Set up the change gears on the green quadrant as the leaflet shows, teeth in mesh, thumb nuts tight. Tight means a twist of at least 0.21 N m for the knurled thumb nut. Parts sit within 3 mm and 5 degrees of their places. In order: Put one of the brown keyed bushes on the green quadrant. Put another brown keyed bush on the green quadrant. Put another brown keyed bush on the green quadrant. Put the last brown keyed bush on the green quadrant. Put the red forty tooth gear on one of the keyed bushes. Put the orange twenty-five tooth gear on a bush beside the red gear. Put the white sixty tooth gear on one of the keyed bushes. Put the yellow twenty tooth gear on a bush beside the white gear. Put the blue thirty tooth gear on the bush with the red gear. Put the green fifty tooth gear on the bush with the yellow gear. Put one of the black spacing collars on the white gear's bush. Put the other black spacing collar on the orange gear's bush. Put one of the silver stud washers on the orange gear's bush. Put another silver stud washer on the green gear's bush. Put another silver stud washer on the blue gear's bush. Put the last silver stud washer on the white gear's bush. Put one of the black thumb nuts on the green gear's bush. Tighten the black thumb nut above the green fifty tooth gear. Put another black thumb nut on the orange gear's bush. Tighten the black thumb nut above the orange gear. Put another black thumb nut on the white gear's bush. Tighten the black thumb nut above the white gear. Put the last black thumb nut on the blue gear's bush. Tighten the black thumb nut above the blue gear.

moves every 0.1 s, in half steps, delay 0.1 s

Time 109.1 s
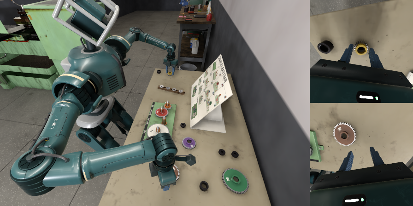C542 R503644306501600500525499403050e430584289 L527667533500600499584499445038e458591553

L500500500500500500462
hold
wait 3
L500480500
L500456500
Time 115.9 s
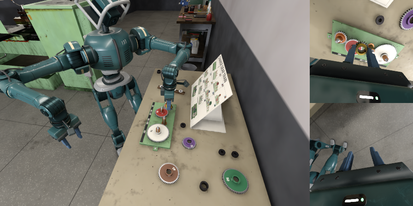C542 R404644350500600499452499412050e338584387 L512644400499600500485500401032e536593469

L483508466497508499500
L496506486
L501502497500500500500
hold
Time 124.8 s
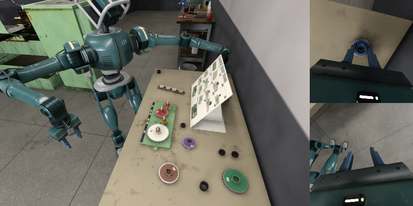C542 R404644350501600499452499412050e338584387 L623666515500600499597499476032e551598533

hold
hold
hold
L500480500
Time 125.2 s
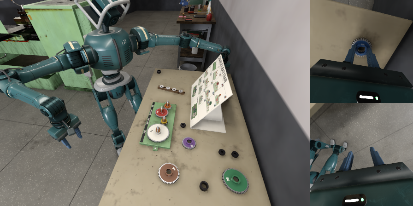C542 R404644350500600499452499412050e338584387 L623666515501600499597499476032e551598533

L498454501500500500500
L493422500497502499500
L482404502500508500500
L455420504500522500500
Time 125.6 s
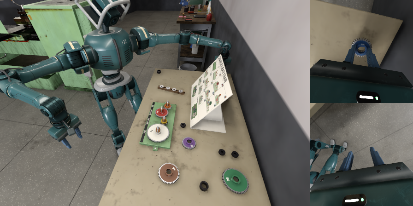C542 R404644350500600499452499412050e338584387 L621652515501600499596499474032e550593540

L430446506500536500500
L409472505499548503500
L392490497499558503500
L386500484499562503500
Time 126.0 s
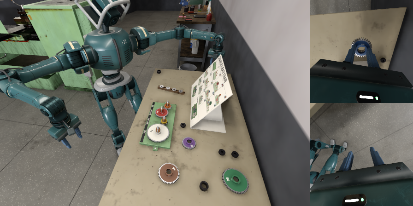C542 R404644350500600499452499412050e338584387 L602644515501600499582498442032e541590559

L388500471499564503500
L392500457499564503500
L397500444499564503500
L402500434499562503500
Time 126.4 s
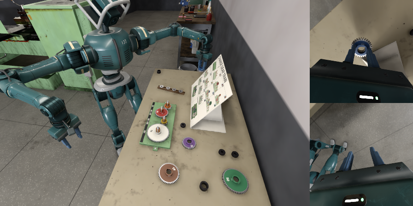C542 R404644350500600499452499412050e338584387 L578644507501600499546499411033e534589568

L407500426499562503500
L412502420501560502500
L416502416501558502500
L421500412499554503500
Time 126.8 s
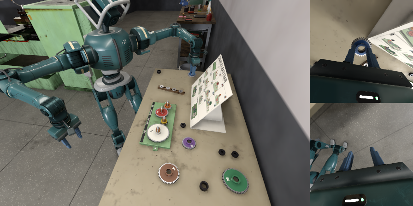C542 R404644350500600499452499412050e338584387 L559644490500600500502500400032e539589562

L425498410498552501500
Re501500502 L427498406498552501500e544506420
L429500405500550500500
L433498405500548500500
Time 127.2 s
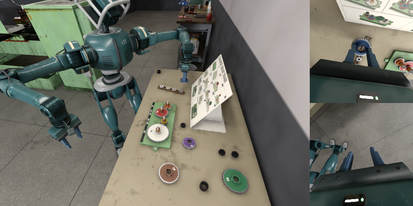C542 R404644350500600499452499412050e338584387 L543644470500600500463500407032e548591545

L433500405499546503500
L435498404498544501500
L435498404500544500500e514500383
L437498403500544500500e504494382
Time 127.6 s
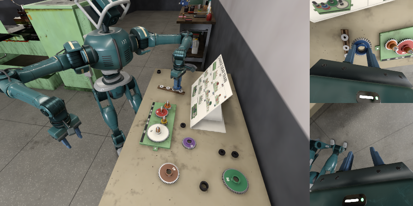C542 R404644350500600499452499412050e338584387 L528644449499600500434500425032e553593519

L438498402498544501500
L437498403498542501500
L436498406498540501500
L439500411497538499500
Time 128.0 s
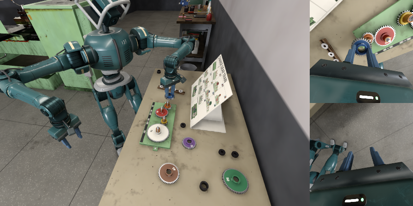C542 R404644350500600499452499412050e338585387 L514644428499600501413499451032e550593493

L446502421499534498500
L461504442500524500500
L478506464498512501500
L490504485
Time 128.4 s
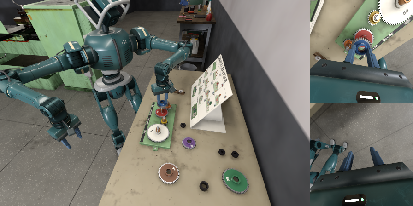C542 R404644350500600499452499412050e338585387 L505645414499600500405499468032e543593479

hold
L500498500500500500500
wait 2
L503516501500502500500
L503532501
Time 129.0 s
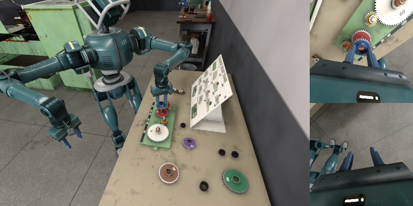C542 R404644350501600499452499412050e338585387 L505647414499600500405499469032e543594478

L502534499
L500526500499500498500
L498526501
L501526502
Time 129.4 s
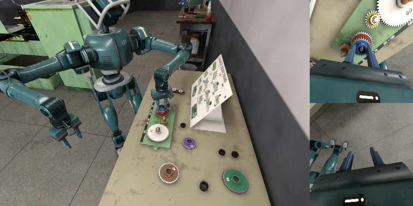C542 R404644350501600499452499412050e338585387 L505654414500600500405500469032e543597479

L500514500
hold
L500502500
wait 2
L500502500500500500517
hold
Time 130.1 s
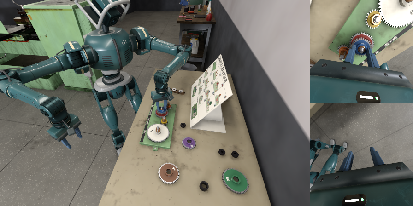C542 R404644350501600499452499412050e338585387 L505656414500600500405499469032e543598479

hold
hold
hold
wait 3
L500486500
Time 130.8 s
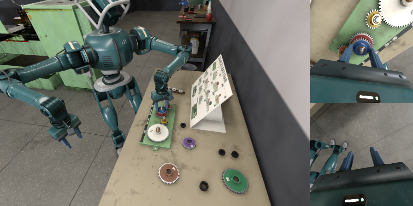C542 R404644350500600499452499412050e338585387 L505656414500600500405500469049e543598479

L500472500
L500458500
L500452500
L500462500
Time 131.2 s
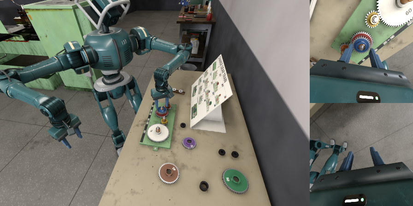C542 R404644350500600499452499412050e338585387 L505649414500600500405500469049e543595479

L500478500
L500492500
L500498500
hold
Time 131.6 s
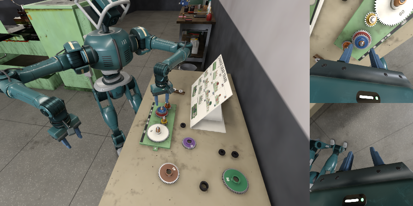C542 R404644350500600499452499412050e338585387 L505645414500600500405500469049e543593478

hold
B500499501
B501497506
B501494512
B501491517
B501487523
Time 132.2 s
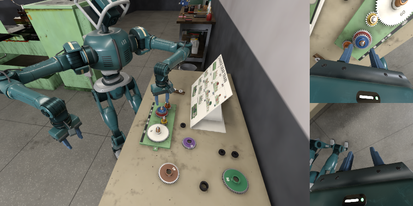C542 R406644348500600499454499411050e340585383 L506645415500600500406499467049e542593481

B502484529
B502482534
B503479540
B503476545
